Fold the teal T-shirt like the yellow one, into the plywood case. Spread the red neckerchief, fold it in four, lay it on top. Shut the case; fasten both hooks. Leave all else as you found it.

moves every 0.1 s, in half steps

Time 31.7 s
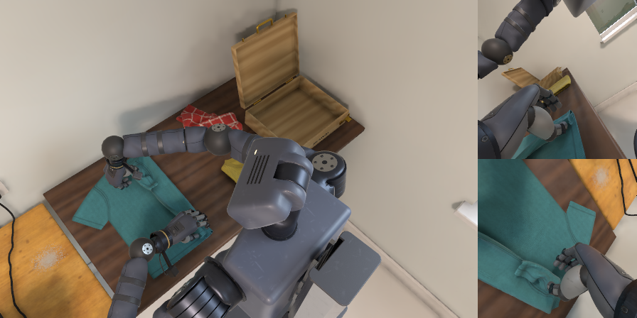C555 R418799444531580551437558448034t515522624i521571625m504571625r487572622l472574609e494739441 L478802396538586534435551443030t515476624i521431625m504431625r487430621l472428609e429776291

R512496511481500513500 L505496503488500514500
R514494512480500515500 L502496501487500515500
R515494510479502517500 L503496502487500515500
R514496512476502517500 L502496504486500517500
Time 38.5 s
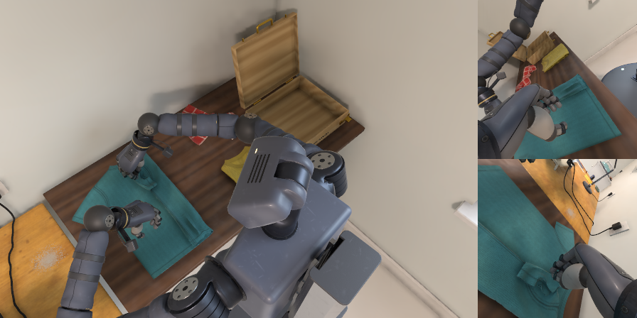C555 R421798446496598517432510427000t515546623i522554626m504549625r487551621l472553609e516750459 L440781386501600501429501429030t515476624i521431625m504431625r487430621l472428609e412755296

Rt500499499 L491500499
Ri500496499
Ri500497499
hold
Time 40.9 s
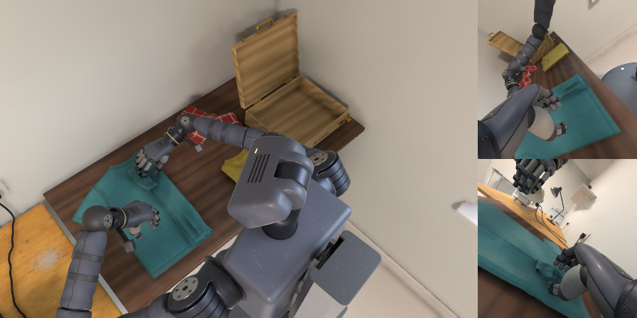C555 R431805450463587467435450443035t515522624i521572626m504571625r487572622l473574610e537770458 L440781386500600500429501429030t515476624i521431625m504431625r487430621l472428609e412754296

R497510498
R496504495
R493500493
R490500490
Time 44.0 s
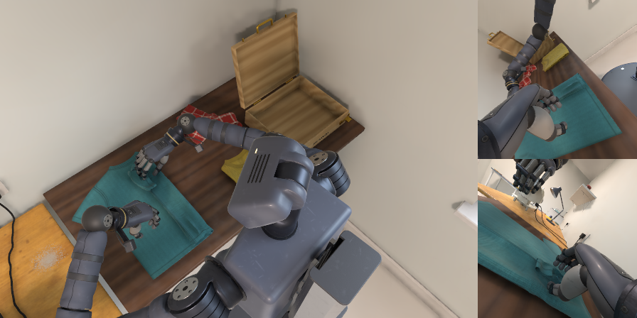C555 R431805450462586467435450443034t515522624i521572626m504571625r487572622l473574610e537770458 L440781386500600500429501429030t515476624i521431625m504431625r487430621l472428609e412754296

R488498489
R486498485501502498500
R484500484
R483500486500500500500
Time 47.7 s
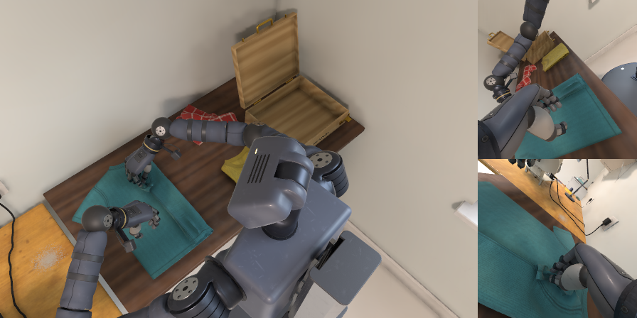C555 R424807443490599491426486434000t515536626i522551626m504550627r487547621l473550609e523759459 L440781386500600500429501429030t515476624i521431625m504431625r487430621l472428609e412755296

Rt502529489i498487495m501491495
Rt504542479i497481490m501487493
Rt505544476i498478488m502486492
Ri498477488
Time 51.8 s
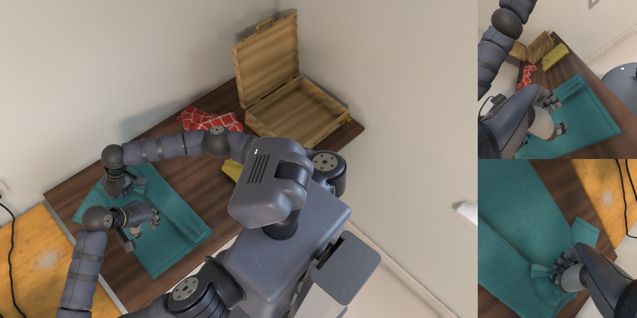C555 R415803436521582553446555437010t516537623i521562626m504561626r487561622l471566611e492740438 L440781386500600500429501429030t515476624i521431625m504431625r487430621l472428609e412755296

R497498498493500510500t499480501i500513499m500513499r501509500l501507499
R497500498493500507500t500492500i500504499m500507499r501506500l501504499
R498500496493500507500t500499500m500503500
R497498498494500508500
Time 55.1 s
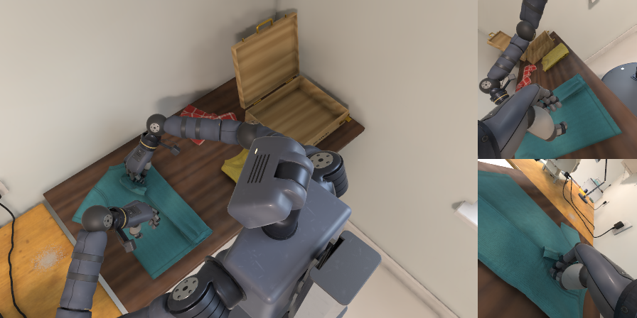C555 R424809448493600499435495424000t516547622i522551626m507548625r488547622l472549610e518756457 L440781386500600500429501429030t515476624i521431625m504431625r487430621l472428609e412755296

Ri496478489
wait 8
R498500499t503523488i497486494m498495497r499506502l498505501
R496500495t500490503i500511503m498517503r498527505l494523503
R495500494t499455504i502541502m500544503r497545503l497544498
R496500495t499447502i501546500m499550501r500548498l501543494
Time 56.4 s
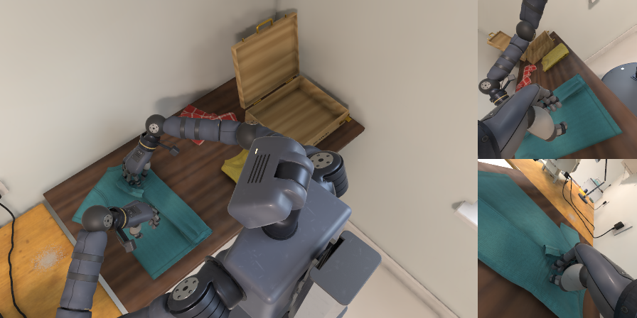C555 R423808447493600499435495424033t515527627i522574630m505575629r485581627l467581612e517756457 L440781386500600500429501429030t515476624i521431625m504431625r487430621l472428609e412755296

R496500495t500449497i499544495m499541497r502532495l504526493
R498504496t502463492i498526493m498523495l503510496
R495504497t502475492i500510497m499509498r501506498l502507496
R496502495i500502499m500502500l501507496
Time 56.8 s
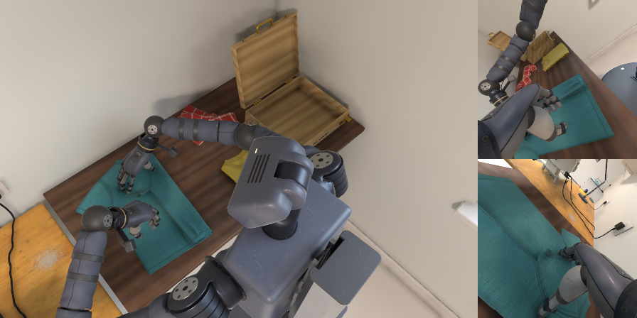C555 R422809446493600499435495424096t516480620i521604625m504606625r487604622l472598606e516756456 L440781386500600500429501429030t515476624i521431625m504431625r487430621l472428609e412755296

R496498495t500496498l501506497
R496498495t499509504i500498501m500497501r500494500l500501500
R496498495t499519507i500498501m500496501
R496500495t500524507i500495501m500495500
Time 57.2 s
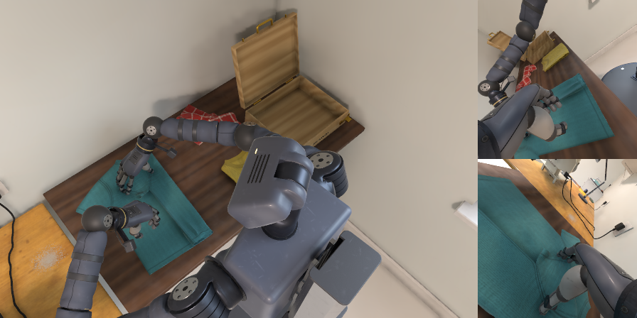C555 R422809445493600499435495424096t515490624i521600626m504603626r487599622l472600605e516756456 L440781386500600500429501429030t515476624i521431625m504431625r487430621l472428609e412755296

R496500495t500518504m500496500
R496500495i500497501m500496500r500497500l500497501
R495502494t500503501i501502499m500498500
R495502494t500498500i501504499r500497500l500497501
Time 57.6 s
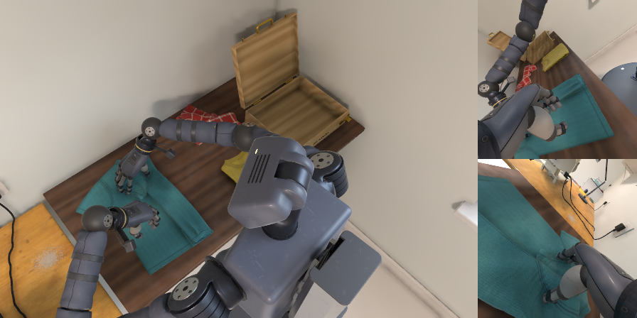C555 R421808443493600499435495424081t515500626i521593628m504598626r487596622l472597606e515756455 L440781386500600500429501429030t515476624i521431625m504431625r487430621l472428609e412755296

R496502495t500497499i500504498l500499501
R495502497t500497499i500506498m500501500
R495500497t500497499i500506498
R496500495t500498500
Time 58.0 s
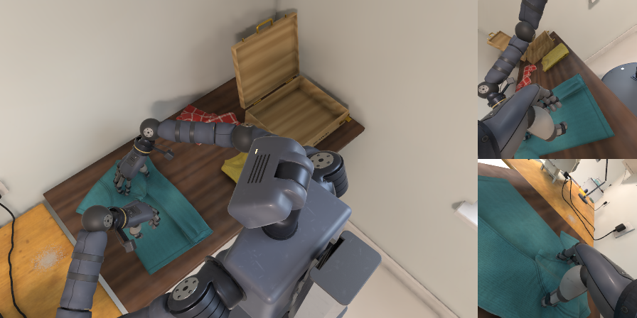C555 R420808442493600499435495424087t515495625i521593628m504599626r487595622l472596607e514755454 L440781386500600500429501429030t515476624i521431625m504431625r487430621l472428609e412755296

R496500495500500500500t500498500i500506498
R496500495
R496500495
R495500494
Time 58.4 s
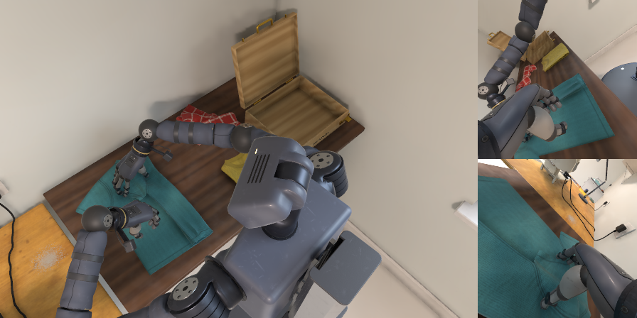C555 R419808441494600499435495424090t515493624i520595627m504599626r487595622l472596607e513755454 L440781386500600500429501429030t515476624i521431625m504431625r487430621l472428609e412755296

R495500494
R496500495
R496500495
R496500495
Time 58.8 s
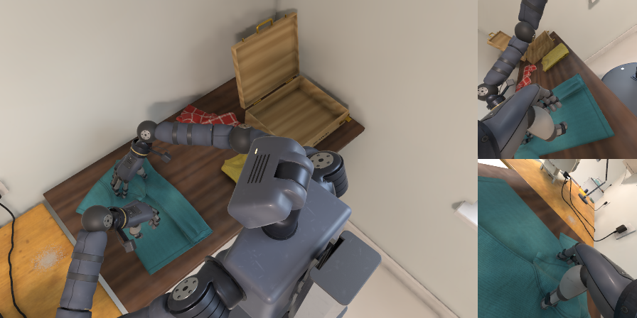C555 R418808440493600499435495424090t515493624i520595627m504599626r487595622l472596607e512755453 L440781386500600500429501429030t515476624i521431625m504431625r487430621l472428609e412755296

R496500495t501500500
R496500495t500497499i501509497m500505499r500508500l500507496
R496500495t500496499
R496498495m500504500r500508500
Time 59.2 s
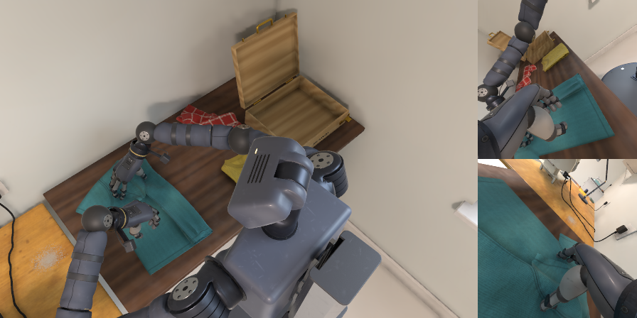C555 R417808439494600499435495424096t515489623i521599626m504603625r487603622l473599605e511755452 L440781386500600500429501429030t515476624i521431625m504431625r487430621l472428609e412755296

R496498495
R496500495l499504498e494492501
Rt500501501
R500500500501502498500
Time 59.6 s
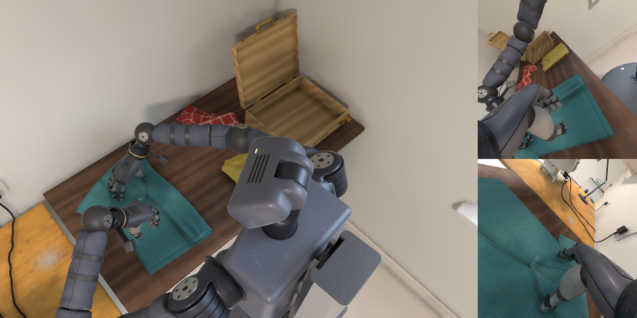C555 R416808438494600499435495424096t515488623i521599626m504604626r487605622l472602603e510754452 L440781386500600500429501429030t515476624i521431625m504431625r487430621l472428609e412754296

hold
R500498500500500500500
L499500502500498500500t500496500i500504500m500504500r500504500l500504500
L489500512500496500500i500502500m500501500
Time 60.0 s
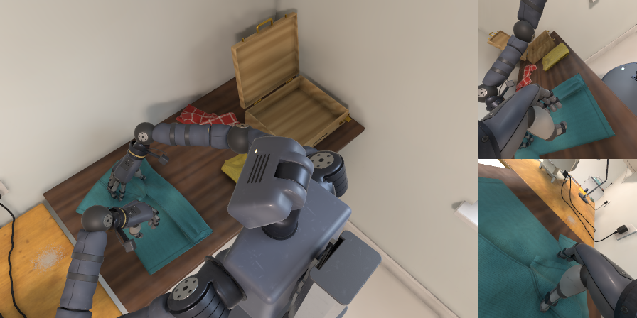C555 R416808438494600500435496424096t515489623i521599626m504604626r487605622l472603603e510754452 L439781386500600500430501428027t515474624i521432625m504432625r487432622l472430609e412754296

L478500524500494500500t501483496i500508498m500504498
L471502531499492502500t500497500i500502500m500501500
L468504536499490502500t501487496i500508498m500505499
R500500500 L464504538500488500500t499507502i500498501m500500501
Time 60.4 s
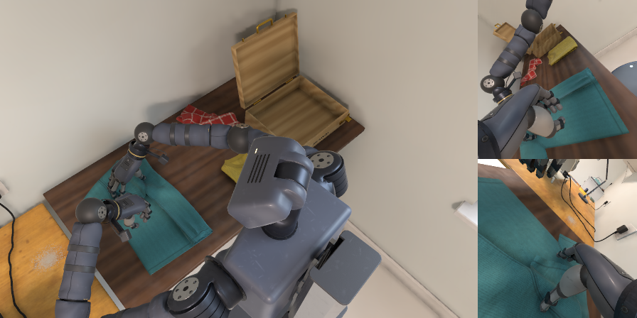C555 R416808438494600500435496424096t515489623i521599626m504604626r487605622l472603603e510754452 L433781394500600500435500424011t516463622i521439624m504436625r487434621l472432609e411755301

L461504539500488500500
L457506538500488500500
L454508538500486500500
L446508533502486501500
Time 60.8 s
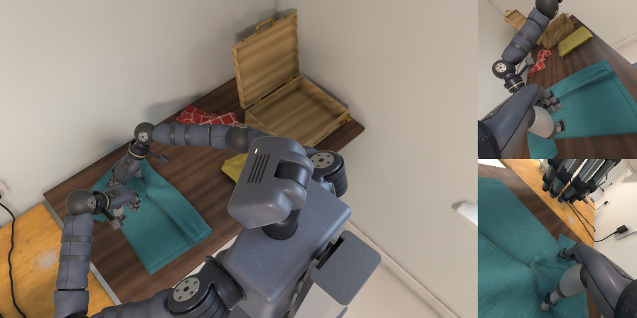C555 R416808438494600500435496424096t515489623i521599626m504604626r487605622l472603603e510754452 L423783402501600500443500418022t515471624i521435625m504434625r487434621l472432609e411756308

L438508525500486503500
L430508520499484502500
L427510517500484500500
L428512516502484501500
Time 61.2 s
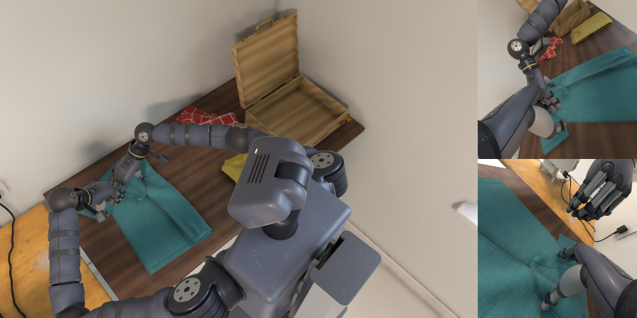C555 R416808438494600500435496424096t515489623i521599626m504604626r487605622l472603603e510754452 L407785406501600499453500412022t515471624i521435625m504434625r487434621l472432609e410755312

L433516516502486501500
L436518521502488501500e496492524
L443522526500490500500
L446532528499490502500
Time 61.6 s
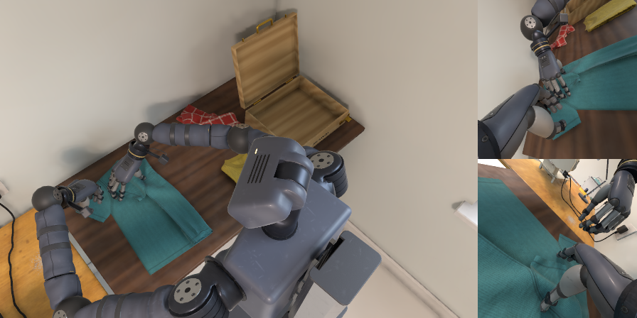C555 R416808438494600500435496424096t515489623i521599626m504604626r487605622l472603603e510754452 L393790411501600500461500408022t515471624i521435625m504434625r487434621l472432609e410754318

L452540530500492503500
L460544526502494501500
L469544520
L481542513499498502500
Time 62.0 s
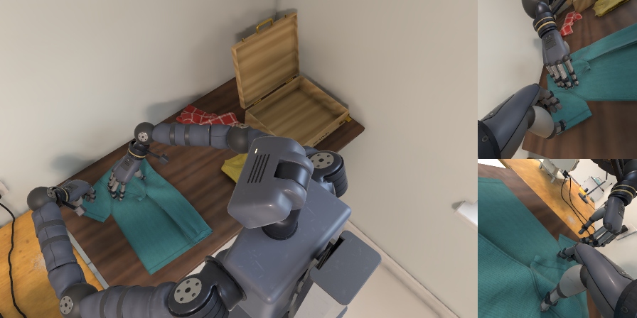C555 R416808438494600500435496424096t515489623i521599626m504604626r487605622l472603603e510754452 L385800416501600500465500406022t515471624i521435625m504434625r487434621l472432609e411756326

L490542510
L497540505
L499536502
L499522502
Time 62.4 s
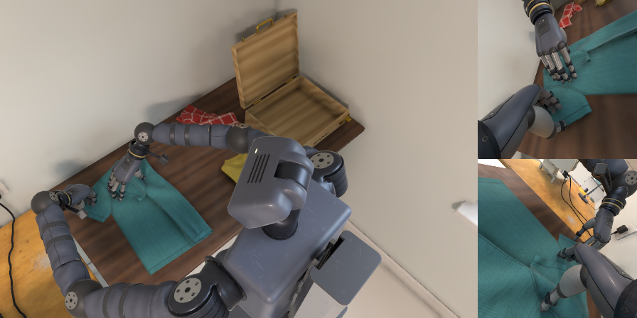C555 R416808438494600500435496424096t515489623i521599626m504604626r487605622l472603603e510754452 L384808418500600499465499406022t515471624i521435625m504434625r487434621l472432609e413758329

hold
hold
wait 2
L501500498
L501506498
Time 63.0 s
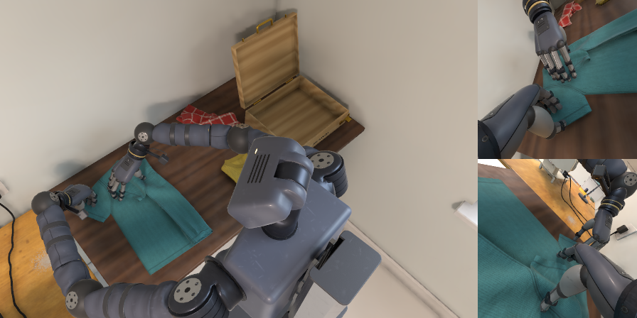C555 R416808438494600500435496424096t515489623i521599626m504604626r487605622l472603603e510754452 L384808418500600499465499406022t515471624i521435625m504434625r487434621l472432609e413759329

L500510500
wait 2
L500502500
hold
L500504500
hold
L500504500
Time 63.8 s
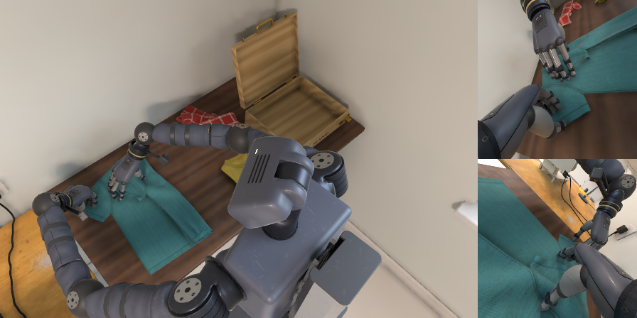C555 R416808438494600500435496424096t515490623i521599626m504604626r487605622l472603603e510754452 L384809418500600499465499406022t515472624i521435625m504435625r487434621l472432609e413759330

L500506500
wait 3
Lt500495500i500504500m500505500r500505500l500505500
hold
Lt500495500i500504500r500505500l500505500
Lt500495500i500504500m500505500r500505500l500504500
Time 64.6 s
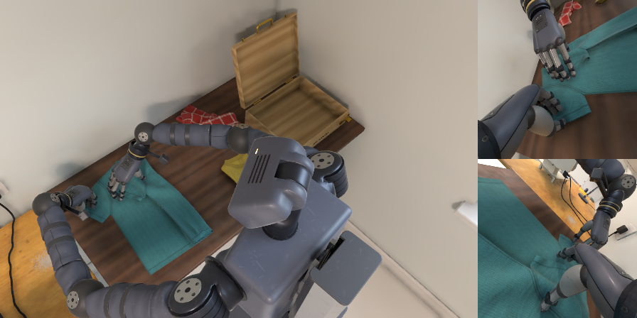C555 R416808438494600500435496424096t515490623i521599626m504604626r487605622l472603603e510754452 L384809418500600499465499406014t515468624i521439625m504439625r487439621l472437609e413759330

Lt500495500i500504500r500505500l500504500
Lt500495500i500504500m500505500r500505500l500504500
Lt500495500i500505500m500505500r500505500l500505500
Lt500495500i500505500m500505500r500505500l500505500
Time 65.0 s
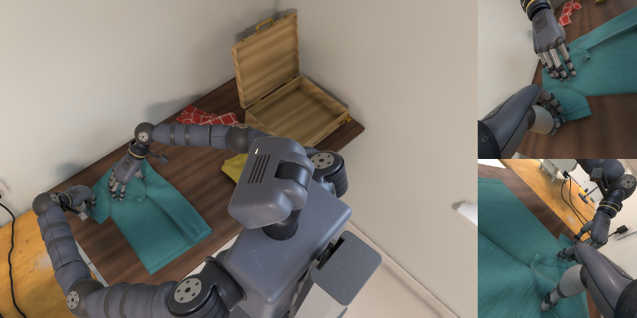C555 R416808438494600500435496424096t515490623i521599626m504604626r487605622l472603603e510754452 L384809418500600499465499406005t515464625i521444625m504444625r487445622l472442609e413759330

Lt500494500i500505500m500505500r500505500l500505500
Lt500494500i500505500m500505500r500505500l501505500
L501506498t500492499i500506499m500505500r500505500l501505500
L501506498t501497499i500507499m500506500
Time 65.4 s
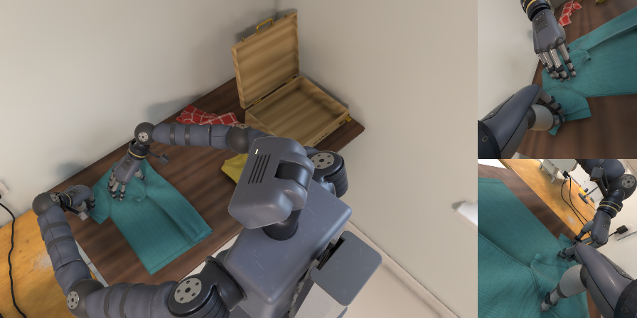C555 R416808438494600500435496424096t515490623i521599626m504604626r487605622l472603603e510754452 L384809418500600499465499406000t514461626i521447626m504449626r487451622l472448609e413759330

Lt502482493i499510496m500505497l500503500
Lt504467485i498517492m501509494
Lt506455476i497522489m501511493
hold
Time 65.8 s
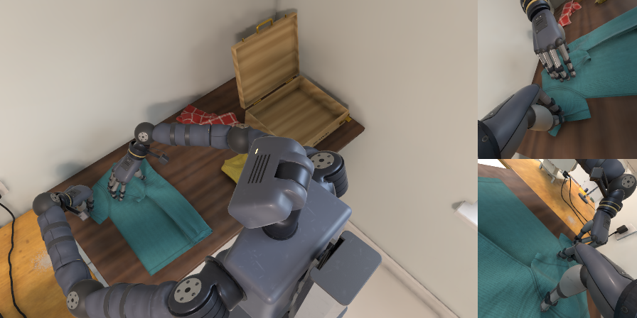C555 R416808438494600500435496424096t515490623i521599626m504604626r487605622l472603603e510754452 L384809418500600499465499406000t514461625i520450625m504450626r487453622l472451609e413759329

hold
hold
L500504500
hold
L500506500
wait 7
R500502503 L498502499
R504502505 L500498497
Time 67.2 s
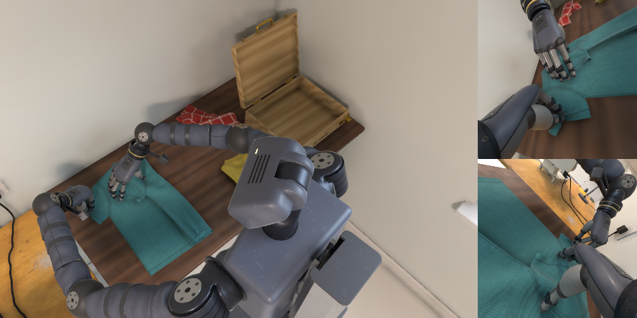C555 R416808438494600500435496424096t515490623i521599626m504604626r487605622l472603603e510754452 L384809418500600499465499406000t514459625i522449626m504450626r487453622l472451609e413759329

R505502506 L498496496
R507500505 L498494496
R508500506 L499494494t507461478
R509500508 L497496493m501515492
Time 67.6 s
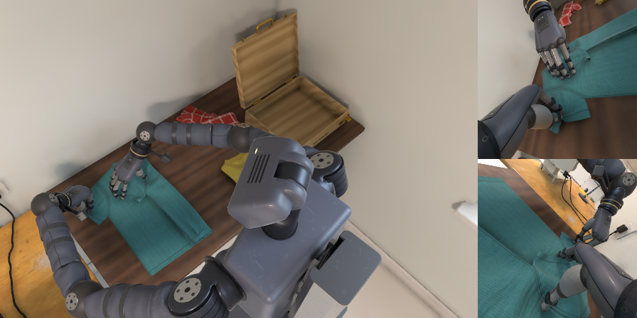C555 R418808440494600500435496424096t515490623i521599626m504604626r487605622l472603603e512754453 L384808417500600499465499406000t513455624i522449626m504447627r487453622l472451609e413759328

R509500508 L499496492
R509500508 L497498491
R509500508 L497500491
R509500508 L495500489
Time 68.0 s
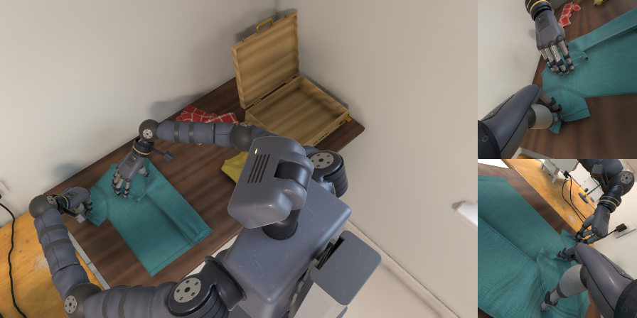C555 R419808442494600500435496424096t515490623i521599626m504604626r487605622l472603603e513755454 L383808415500600499465499406000t512454624i522449626m503447627r487453622l472451609e413759327

R509500508 L496498488
R507502507 L496500488
R507502505 L497500491
R505500503 L497500493
